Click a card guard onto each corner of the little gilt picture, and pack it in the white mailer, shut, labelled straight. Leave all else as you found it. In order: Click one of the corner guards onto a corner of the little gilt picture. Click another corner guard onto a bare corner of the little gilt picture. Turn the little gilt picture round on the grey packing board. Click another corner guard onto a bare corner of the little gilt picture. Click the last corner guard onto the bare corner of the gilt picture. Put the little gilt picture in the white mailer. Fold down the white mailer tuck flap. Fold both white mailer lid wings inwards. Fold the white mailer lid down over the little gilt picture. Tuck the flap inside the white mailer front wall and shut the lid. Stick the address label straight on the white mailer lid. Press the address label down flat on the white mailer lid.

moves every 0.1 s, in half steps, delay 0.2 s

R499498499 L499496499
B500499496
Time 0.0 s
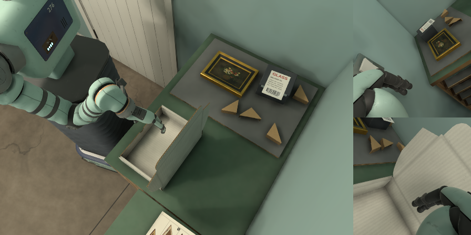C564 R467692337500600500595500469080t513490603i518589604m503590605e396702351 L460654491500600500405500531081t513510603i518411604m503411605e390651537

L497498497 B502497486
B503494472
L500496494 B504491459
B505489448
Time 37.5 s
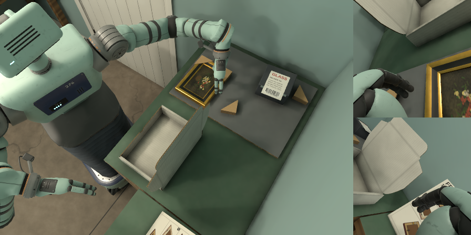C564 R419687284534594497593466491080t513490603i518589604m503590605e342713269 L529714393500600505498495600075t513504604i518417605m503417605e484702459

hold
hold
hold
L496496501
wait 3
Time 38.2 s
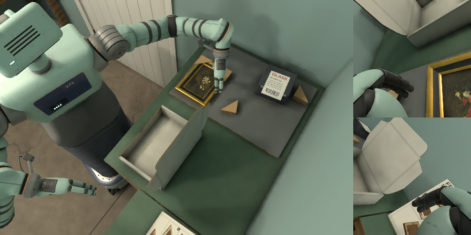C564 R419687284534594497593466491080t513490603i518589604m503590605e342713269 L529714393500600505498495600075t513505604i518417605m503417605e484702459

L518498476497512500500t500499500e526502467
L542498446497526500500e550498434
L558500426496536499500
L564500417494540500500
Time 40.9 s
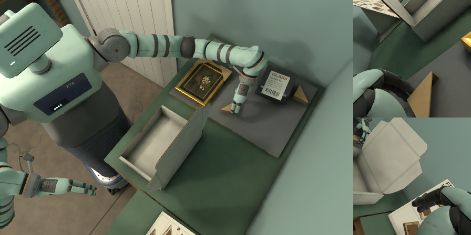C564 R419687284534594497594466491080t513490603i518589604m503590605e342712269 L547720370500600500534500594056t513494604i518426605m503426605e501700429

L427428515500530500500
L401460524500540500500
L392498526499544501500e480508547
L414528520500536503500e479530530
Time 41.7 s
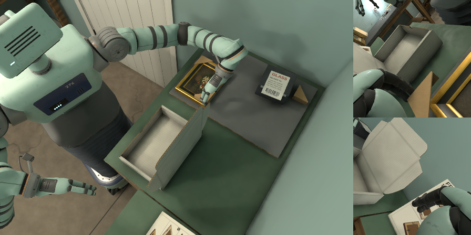C564 R419687283534594497594466491080t513490603i518589604m503590605e342712269 L520714376501600500568500574055t513494604i518426605m503426605e496698443

L496498501
L496500501
L497514500
L497528500500502500500
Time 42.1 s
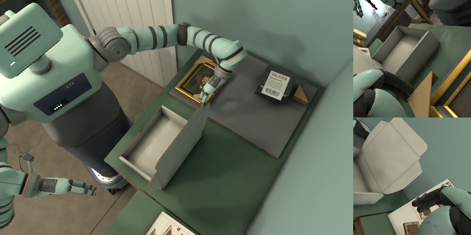C564 R419687284534594497593466491080t513490603i518589604m503590605e342712269 L520714376500600500568500574055t513494604i518426605m503426605e496698443

L497526506
L496516510
L496506507
hold
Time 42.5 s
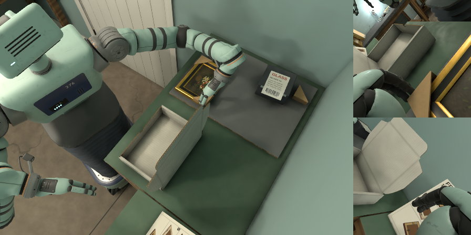C564 R419687284534594497594466491080t513490603i518589604m503590605e342712269 L520720377500600500568500573055t513494604i518426605m503426605e494702444

hold
Lt500498500i500502500
Lt500499500i500501500
Lt500501500i500499500m500499500
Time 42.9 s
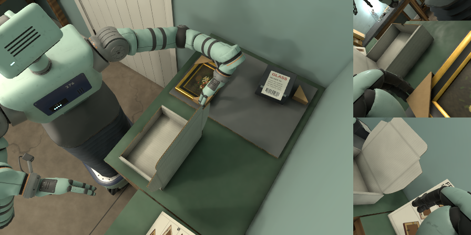C564 R419687283534594497593466491080t513490603i518589604m503590605e342712269 L520720377500600500568500573055t513494604i517426605m503426605e494702444

Lt500502500i500499500m500498500
L497498500t500502500i500498500m500497500
Lt500503500i500497500m500497500
Lt500506500i500495500m500495500
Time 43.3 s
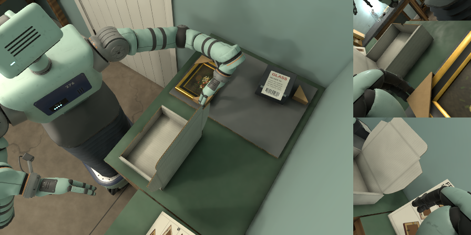C564 R419687284534594497593466491080t513490603i518589604m503590605e342712269 L520721377500600500568500573058t513495604i517424605m503425605e494702444

Lt500507500i500497500m500497500
Lt500506500
hold
Lt500499500
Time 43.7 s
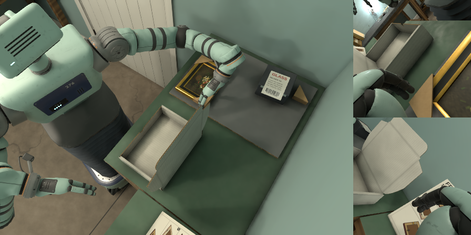C564 R419687284534594497594466491080t513490603i518589604m503590605e342712269 L520721377500600500568500573069t513503604i517420605m503421605e494702444

L496494501
L496490501
L497484500504500496500
L500478503508500491500
L505480521511500489500
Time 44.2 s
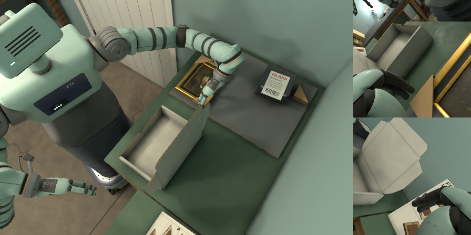C564 R419687284534594497594466491080t513490603i518589604m503590605e342712269 L520719377501600501568498573068t513501604i517420605m503421605e495701444

L511486538511500489500e499480516
L508500527508500494500
L502512510
L499516501501500499500
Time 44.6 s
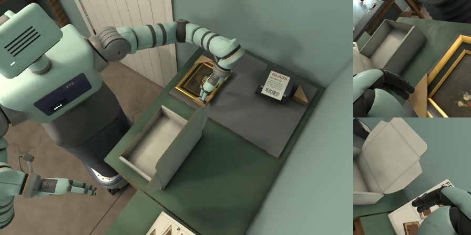C564 R419687284534594497593466491080t513490603i518589604m503590605e342712269 L522717383508599509568488572068t513501604i517420605m503421605e495697447

L497516500
L499518501
L501520501m500498501
L501520501m500497501
